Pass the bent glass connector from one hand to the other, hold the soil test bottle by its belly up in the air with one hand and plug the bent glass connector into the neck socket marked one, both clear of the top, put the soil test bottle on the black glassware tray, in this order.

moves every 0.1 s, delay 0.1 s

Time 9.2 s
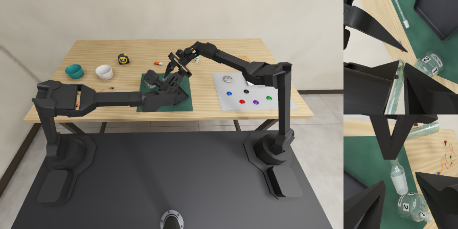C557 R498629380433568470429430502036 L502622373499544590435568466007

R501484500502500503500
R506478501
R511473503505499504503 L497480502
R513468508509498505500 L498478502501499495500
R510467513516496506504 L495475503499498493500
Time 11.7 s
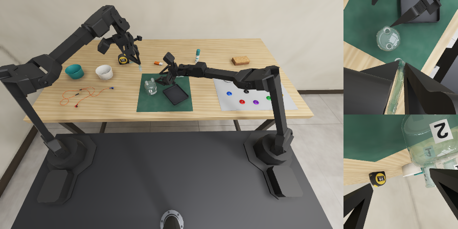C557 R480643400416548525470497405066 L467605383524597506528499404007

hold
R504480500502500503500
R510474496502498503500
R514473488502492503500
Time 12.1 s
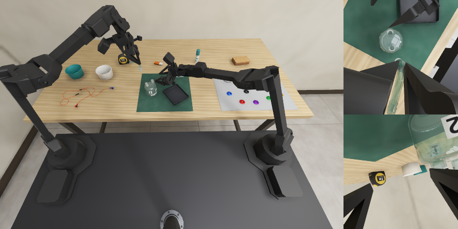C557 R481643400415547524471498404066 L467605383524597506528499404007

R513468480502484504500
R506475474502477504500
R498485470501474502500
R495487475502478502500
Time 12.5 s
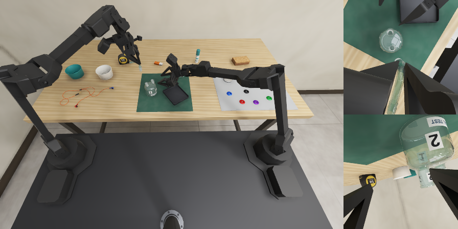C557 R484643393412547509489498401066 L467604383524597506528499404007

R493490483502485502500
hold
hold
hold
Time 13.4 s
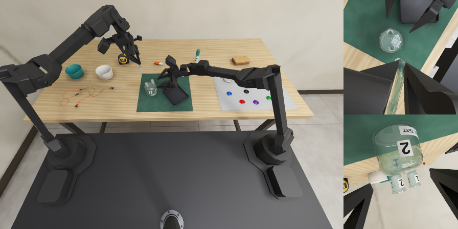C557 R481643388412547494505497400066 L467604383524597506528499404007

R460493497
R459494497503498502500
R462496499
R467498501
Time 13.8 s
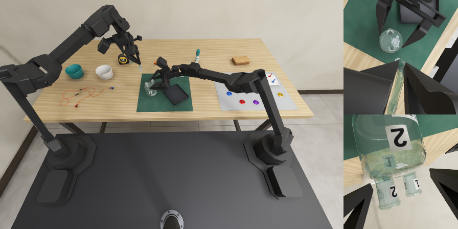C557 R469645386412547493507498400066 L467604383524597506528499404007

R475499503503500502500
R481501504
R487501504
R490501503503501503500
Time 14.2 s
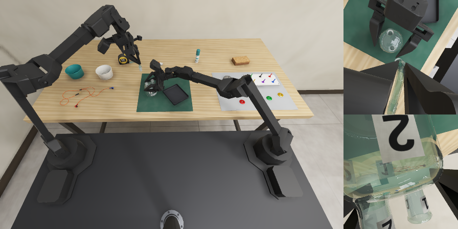C557 R462649387412548493508499400066 L467604383524597506528499404007

R492500503
R493498502
hold
hold
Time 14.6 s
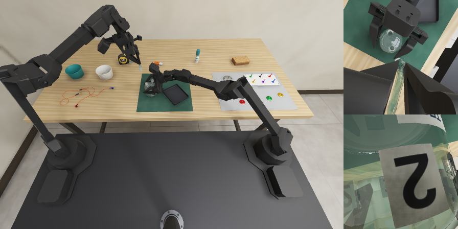C557 R461653387412548494507500400066 L467604383524597506528499404007

hold
R496486502
R496486502501500503485
hold
hold
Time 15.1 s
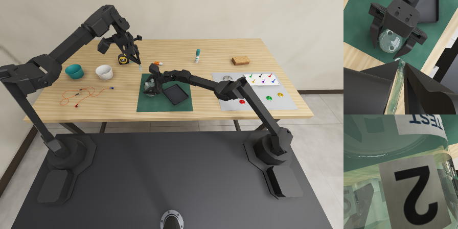C557 R461654387412547494507500400061 L467604383524597506528499404007

hold
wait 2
R497471502502500503500 L500487499502500497500
R498458502503499504500 L501490498502502498500
R502450498503499504500 L503495497502505498500
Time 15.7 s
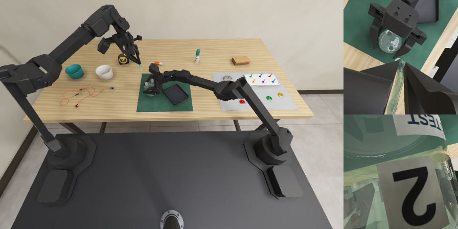C557 R461654387413548493507499400061 L467604383524597506527499404007

R506442493503499504500 L506501495501508499500
R511434488 L512504491501512499500
R514432483503501505500 L516506487501514499500
R513439481 L518507487501514499500
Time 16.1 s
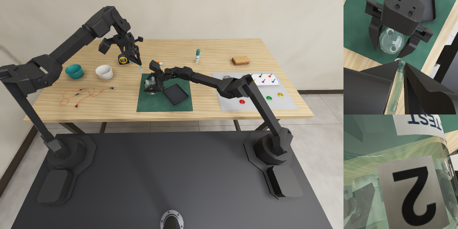C557 R465645384413549493508499400061 L469606381525597504516500401007

R510446482 L517507489501511499500
R505455486 L513506494
R502462492502500505500 L509504497
hold
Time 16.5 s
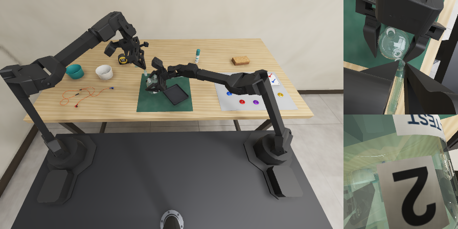C557 R467640379413548493507499400061 L473609379525597502507500400007

hold
hold
L503500498
L504503498
L506506499500501498500
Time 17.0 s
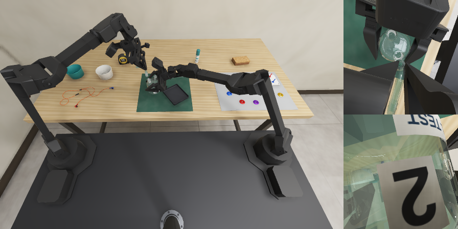C557 R467640379413548493507498400061 L474610379525597502507500400007

L507508499
L506509499
L505508498501501498500
hold
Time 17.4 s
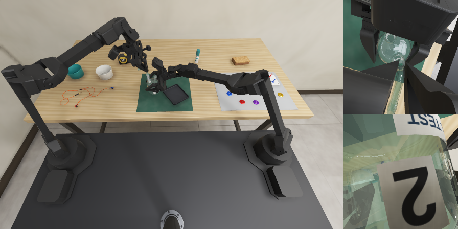C557 R467640379413548493507498400061 L475613379526597501507500400007

L502500497502501498500
L501496497502500497500
L501494497503500497500
hold
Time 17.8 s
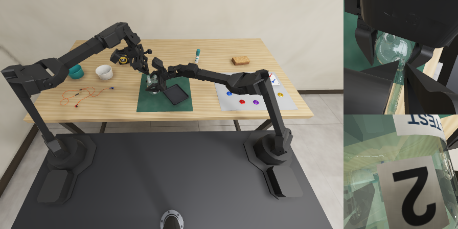C557 R467640379413548493507498400061 L475617379526597501507499400007

L501485497
hold
L501483497503501497500
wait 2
L500486498
L500489498504501497500
L500492498
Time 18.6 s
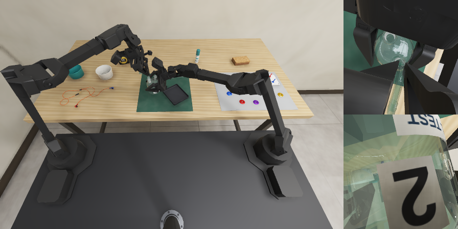C557 R467640379413548493507499400061 L475618379526597501507500400007

L500493497
L500492497
L500490497
hold
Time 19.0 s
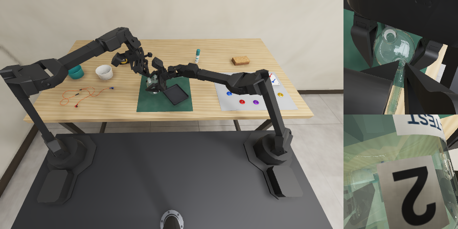C557 R467640379413548493507499400061 L475620379527596502507501400007

hold
R495459497504499507500 L501495498501500499500
R492451493504499508500 L501501498500500501500
R490443490504498509500 L502505498499501501500
R489436487504498511500 L502509497498501502500
R487432485505498511500 L502511497
R486429484505498512500 L502512497498501503500
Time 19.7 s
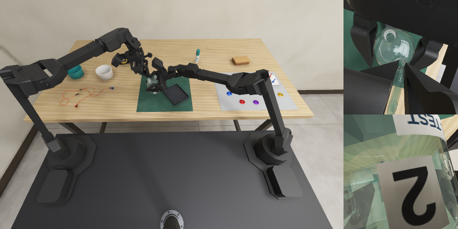C557 R468640378413548493508499400061 L475620378527596502507500400007

R486428484 L502512497
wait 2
R488441488505498510500 L502506497499501501500
R490452492504498508500 L502501497
R493461495504499507500 L502497497500500500500
R495468498503499505500 L502494498501500499500
R496470499 L502493499
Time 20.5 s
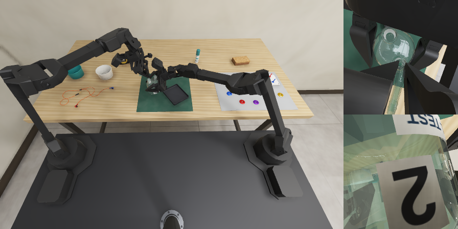C557 R467640378413549492508499400061 L475620378526596502507500400007

hold
hold
L502493499502500498519
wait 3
L500484498
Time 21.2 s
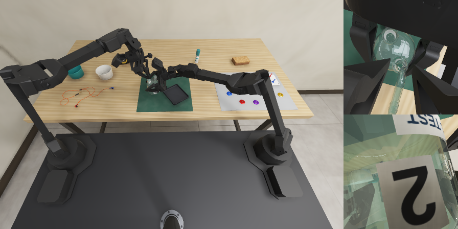C557 R467640378413548492508499400061 L476621378526596502507500400026

R496470500 L497472498503500497500
R498470500 L489458498503500497511
R502471500 L478445498504500496500
R511473501502500504500 L464440497504500496513
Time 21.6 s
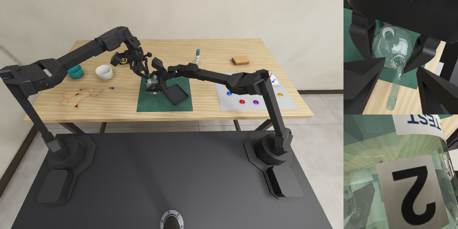C557 R467640378413548492509500400061 L473616377526597501507499400037

R524475502 L453445497503500497500
R537473506502500504500 L455456497
R548474509 L466469497
R554477510502500504500 L480480496
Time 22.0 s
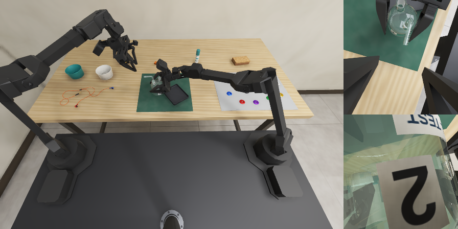C557 R477641378413549491510500401061 L460604378526596502507500400050

R557482509502501503500 L490485496
R551491506501501502500
R540505503500501502500 L497487496502500498500
R525513501499500501500
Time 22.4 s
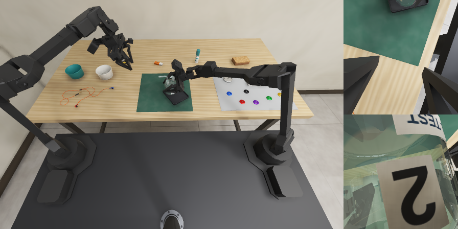C557 R494646381414550491510500400061 L458604377526596502507500400050

R512513501
R503509501500501502500 L497487497
R500510500
R500506501
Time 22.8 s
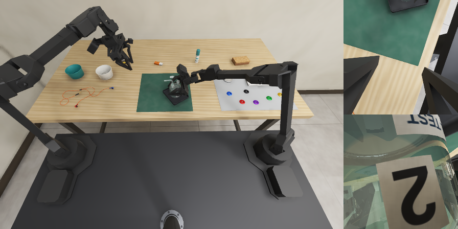C557 R498651381414550491510499400061 L458604377526596502507500400050

R500501501
hold
hold
R500500500500500500510
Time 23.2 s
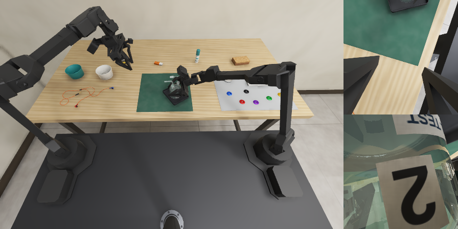C557 R498652381413549492509499400061 L458604377526596502507500400050

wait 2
R500497501
R500488501501500502500
R500471501503499503500
R502460501503499504500
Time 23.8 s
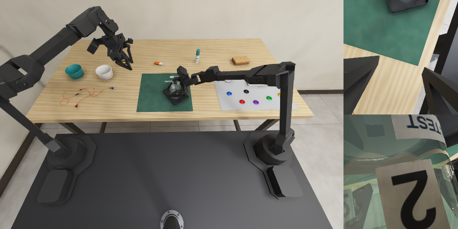C557 R498653381413549491509499400066 L458604377526596502507500400050

R505454501
R512454502
R521461502
R532466503503500502500
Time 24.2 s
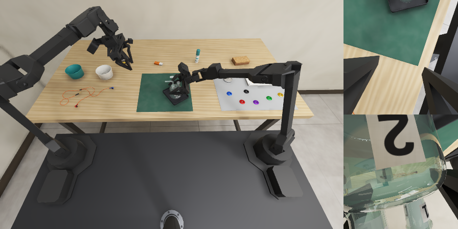C557 R500646380413548491510499401066 L458604377526596502507500400050

R544470504
R552468505
R555464505
R549457505
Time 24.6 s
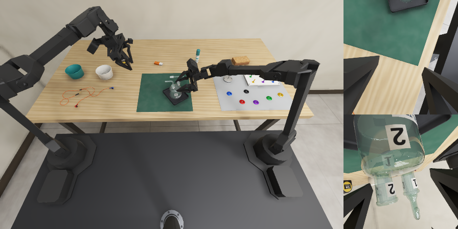C557 R513641381413549491510500401066 L458604377526596502507500400050

R536450505504500503500
R522454503
R510465500
hold
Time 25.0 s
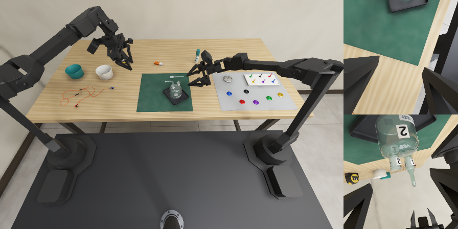C557 R525631383413548492510500400066 L458604377526596502507500400050

hold
R500482501
hold
hold
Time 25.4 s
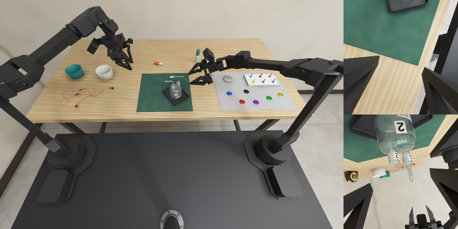C557 R526630383413548491510500401066 L458604377526596502507500400050

hold
hold
hold
hold
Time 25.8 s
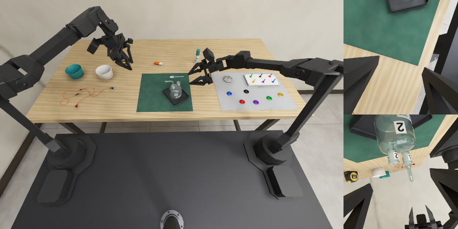C557 R526630383413548491510500401066 L458604377526596502507500400050

hold
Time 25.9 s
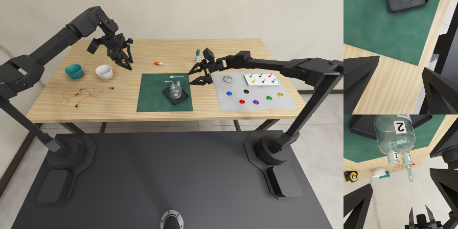C557 R526630383413548491510500401066 L458604377526596502507500400050

hold
hold
hold
hold
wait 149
done
